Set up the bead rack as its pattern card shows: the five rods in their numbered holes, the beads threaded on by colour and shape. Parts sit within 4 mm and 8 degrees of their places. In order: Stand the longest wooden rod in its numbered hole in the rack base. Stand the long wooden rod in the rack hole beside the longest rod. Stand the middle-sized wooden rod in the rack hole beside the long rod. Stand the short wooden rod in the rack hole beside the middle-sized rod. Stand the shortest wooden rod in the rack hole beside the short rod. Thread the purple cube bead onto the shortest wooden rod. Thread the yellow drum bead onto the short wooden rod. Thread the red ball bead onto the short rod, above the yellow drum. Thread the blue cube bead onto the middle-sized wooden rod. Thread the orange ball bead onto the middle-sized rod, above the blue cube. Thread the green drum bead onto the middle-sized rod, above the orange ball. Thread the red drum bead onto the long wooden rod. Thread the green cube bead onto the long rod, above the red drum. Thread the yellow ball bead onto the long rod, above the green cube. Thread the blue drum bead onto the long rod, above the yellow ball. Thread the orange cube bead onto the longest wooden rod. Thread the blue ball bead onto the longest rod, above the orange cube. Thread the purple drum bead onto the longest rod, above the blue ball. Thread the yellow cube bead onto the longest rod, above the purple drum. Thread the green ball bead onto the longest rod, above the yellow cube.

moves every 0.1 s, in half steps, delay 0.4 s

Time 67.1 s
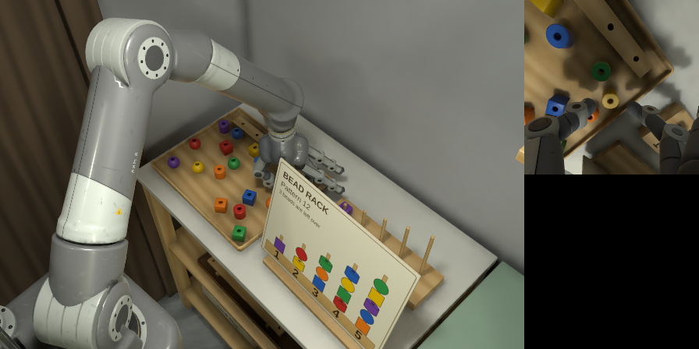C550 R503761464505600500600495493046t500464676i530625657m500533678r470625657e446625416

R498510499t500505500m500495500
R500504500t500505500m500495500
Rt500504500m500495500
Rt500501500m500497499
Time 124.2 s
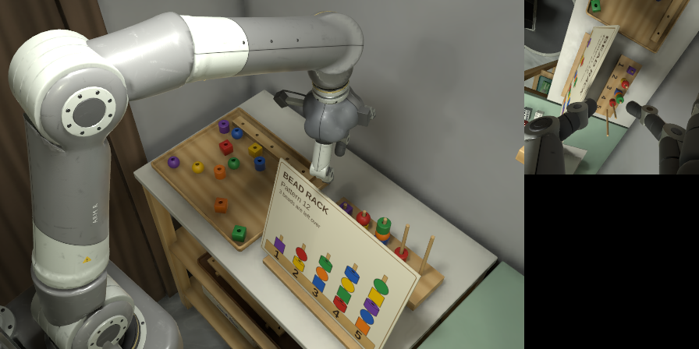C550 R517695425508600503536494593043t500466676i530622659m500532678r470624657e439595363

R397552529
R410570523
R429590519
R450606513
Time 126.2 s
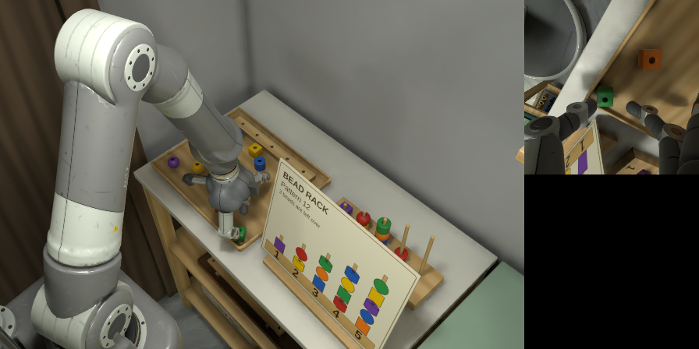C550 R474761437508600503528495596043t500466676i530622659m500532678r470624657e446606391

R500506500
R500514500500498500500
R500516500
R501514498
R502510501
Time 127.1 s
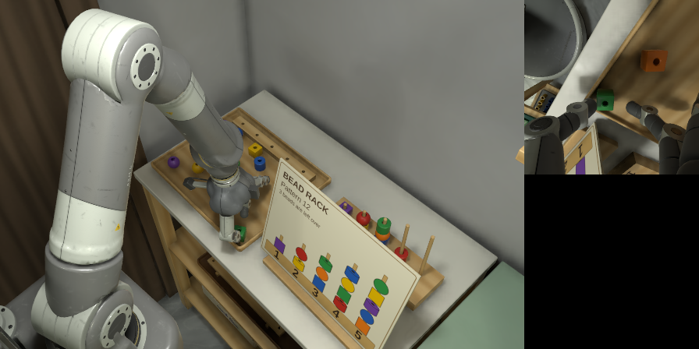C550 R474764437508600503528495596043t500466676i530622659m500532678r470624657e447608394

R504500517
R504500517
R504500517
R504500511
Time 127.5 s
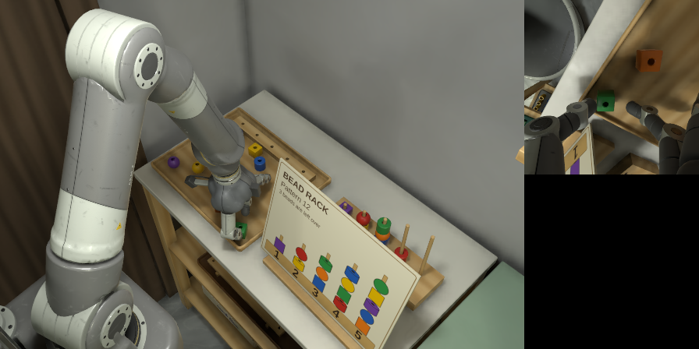C550 R475764440508600503528495596043t500466676i530622659m500532678r470624657e448609395

R502498504
R498490496
R496484489
R497484487
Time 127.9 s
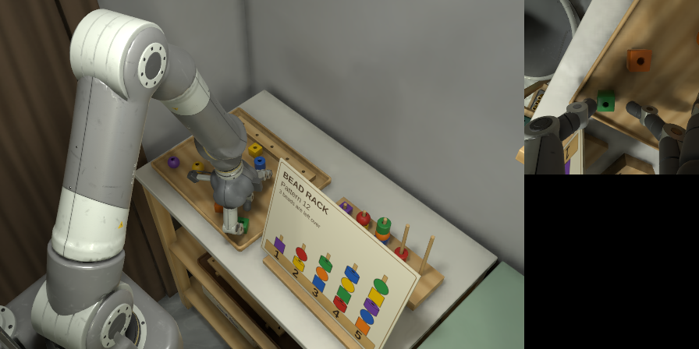C550 R476764443508600503528495596043t500466676i530622659m500532678r470624657e448610397

R499490492
R498496496
hold
hold
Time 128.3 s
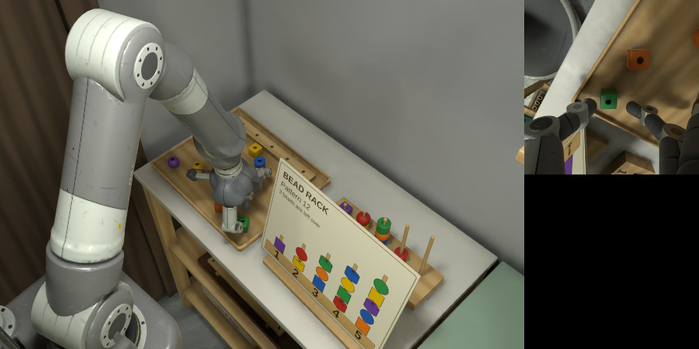C550 R475762441508600503527494596043t500466676i530622659m500532678r470624657e447608394

hold
R500516503t500504500i500503497m500494500
R502530504500498500500
R502530504t500504500
R500520500t500504501i500503497m500494500
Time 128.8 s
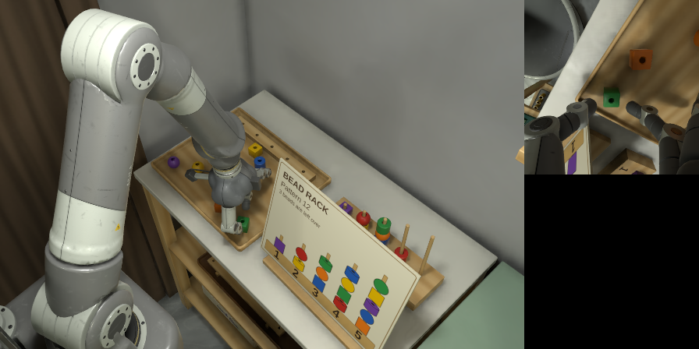C550 R475761441508600503528495596043t500466676i530622659m500532678r470624657e447607393

R498512499t500504500m500494500
R500508500t500505500m500494500
Rt500505500m500494500
Rt500502500m500494500
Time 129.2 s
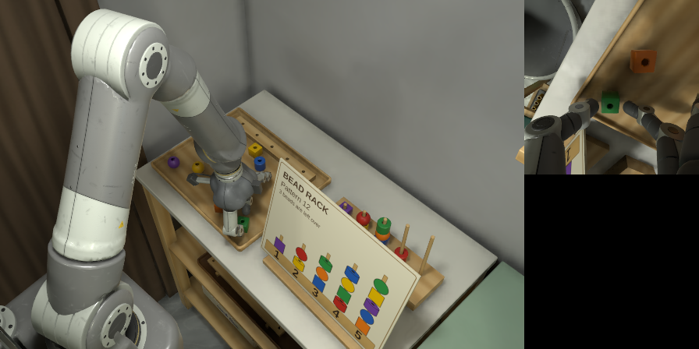C550 R475767442508600503527495596034t500469676i530622660m500527678r470624657e449611398

R500496500t500503499i500503497m500494498r500499501
R500492500t500506497i500499500m500489495r500494505
R500480500t500510496i500495504m500485493r500493506
R501468498i500494505r500492506
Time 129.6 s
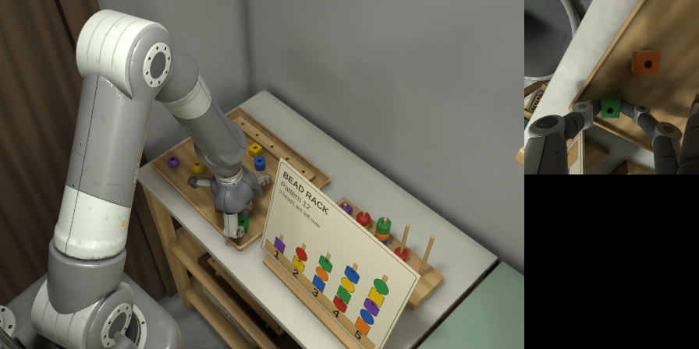C550 R475768442508600503527495596025t500473676i530621660m500521679r470624657e449611399

R501448498t500510497i500495504m500486495r500492506
R500426500i500496503r500492506
R498406499r500492505
R500394500i500497502r500492505
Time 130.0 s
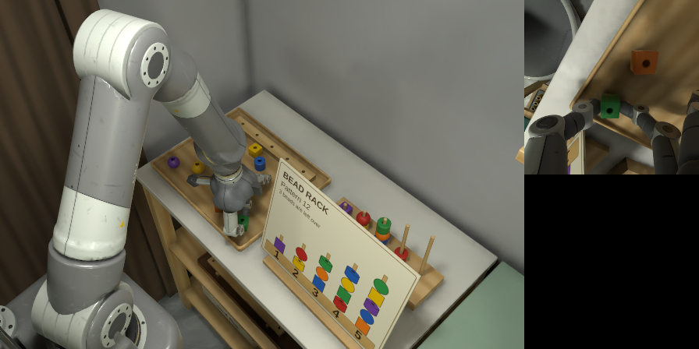C550 R475765442508600503527495596023t500474675i530615666m500520678r470619662e448609396

R502384501r500492505
R502380501r500492505
R502378501i500499501r500492504
R504378501
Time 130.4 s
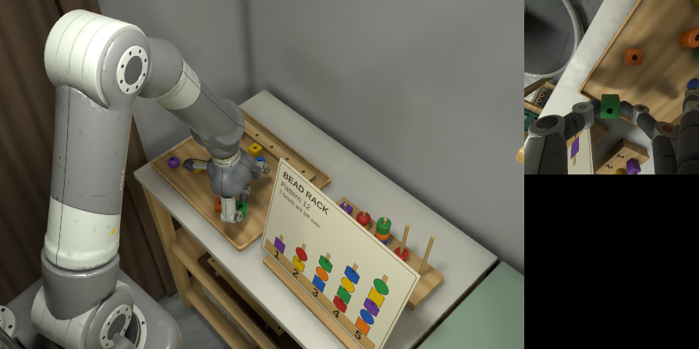C550 R475747441508600504527494596023t500474675i530610669m500520678r470609669e441600381

R518380500
R537386497r500497501
R563406493
R587430490
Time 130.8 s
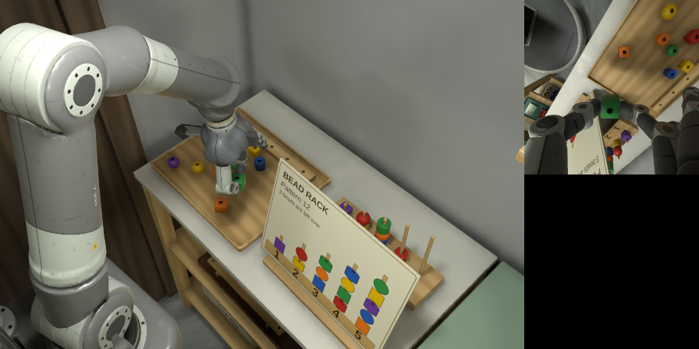C550 R475721442508600504527494596023t500474675i530609670m500520678r470599675e433594365

R607460485
R619482480
R621502474498504499500
R619516470498508499500
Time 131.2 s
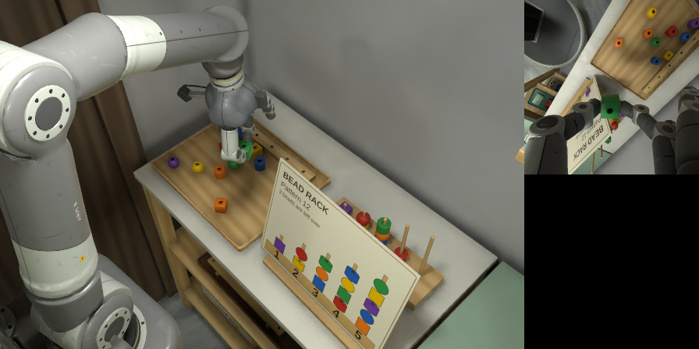C550 R485698440508600504527494596023t500474675i530606672m500520678r470595676e431593360

R615526466500518500500
R613534462501530498500
R610538459501534498500e553526537
R607540457500534497500
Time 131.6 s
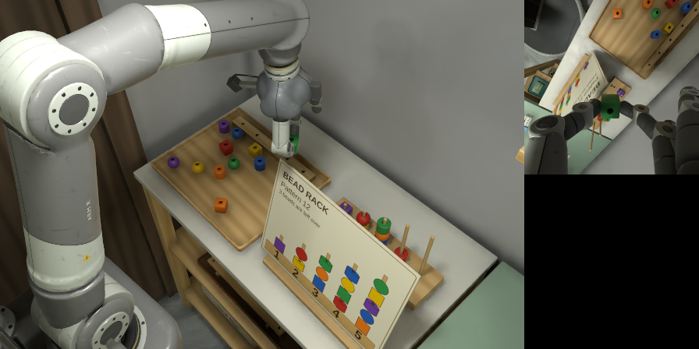C550 R511695435508600503528495596023t500474675i530606672m500520678r470595676e441596367

R604546454500532497500
R601550449501532498500
R595556446501532498500
R588562448500530497500
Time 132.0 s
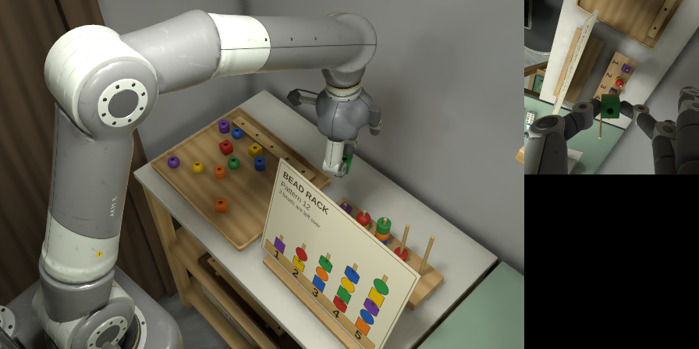C550 R536702427507600501548495587023t500474675i530606672m500520678r470595676e454602375

R568564460500522497500
R544558472501516498500
R523542485
R509528495500504497500
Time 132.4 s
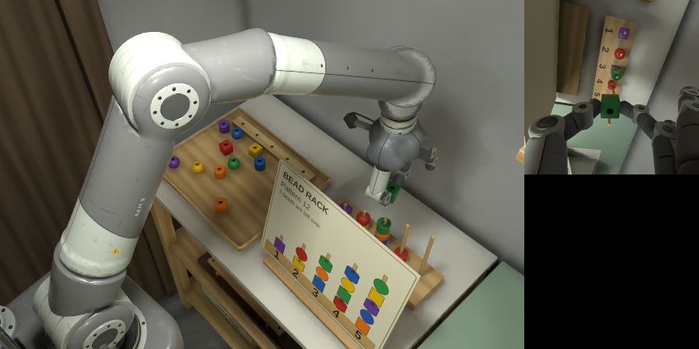C550 R557714415507600499568496573023t500474675i530606672m500520678r470595676e469611380

R503514500
R500508500
hold
hold
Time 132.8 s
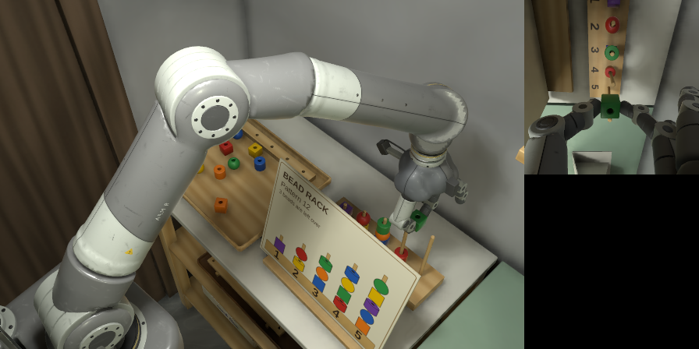C550 R566725410507600498575496566023t500474675i530606672m500520678r470595676e476616382

R499500502
hold
R497502503
R491504514
